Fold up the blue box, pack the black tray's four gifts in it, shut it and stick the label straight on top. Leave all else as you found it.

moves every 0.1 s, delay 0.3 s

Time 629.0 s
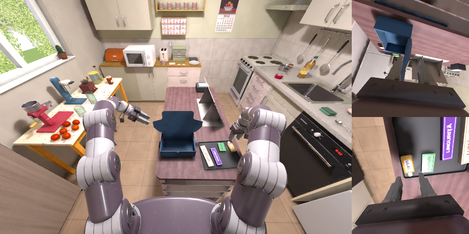C544 R604668369500600501401500489044e577572315 L459641388573568506492500600040e434577323

hold
R492498499500502500500
R482497499500504500500
R473496499499506500500
R468495498499508501500
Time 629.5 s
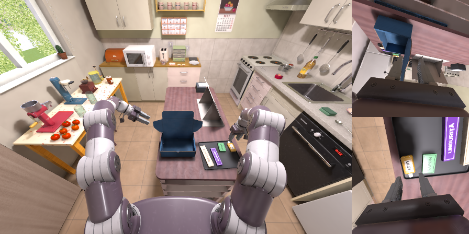C544 R604669369501600501401501490044e578573316 L459641388573568506492500600040e434577323

R470495498499507501500
R477497499499505501500
R488501500500503501500
R496506499
hold
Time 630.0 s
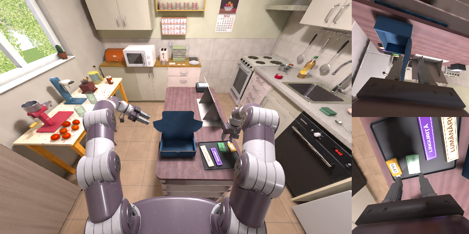C544 R590667369501600500400501501044e571569315 L459641388573568506492500600040e435577323

hold
hold
hold
R508498499500498500500
R518498499500496500500
R527497499500494500500
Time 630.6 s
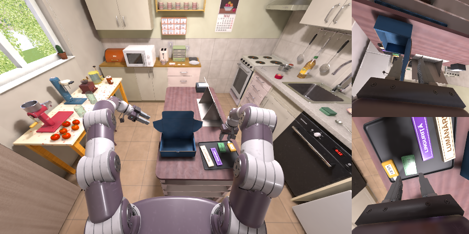C544 R588669369500600500400500503044e569570316 L459641388573568506492500600040e434577323

R531496499500492500500
R529495499500493499500
R523497498500494499500
R513501499
R504505499
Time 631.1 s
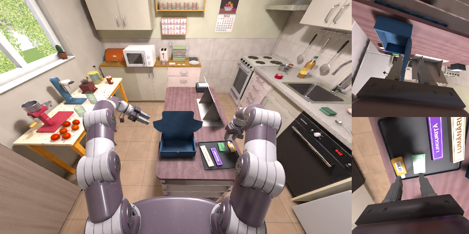C544 R598668369499600500400499494044e575572316 L459641388573568506492500600040e434577323

R500504499
R499501499
hold
hold
R491498499500502500500
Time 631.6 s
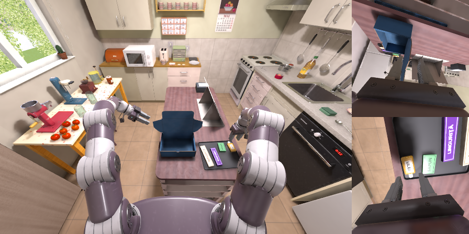C544 R604669369500600499401500489044e578574316 L459641388573568506492500600040e434577323

R482497499500504500500
R473496499501506500500
R468495499500508500500
R470495499500507500500
R477496499500506501500
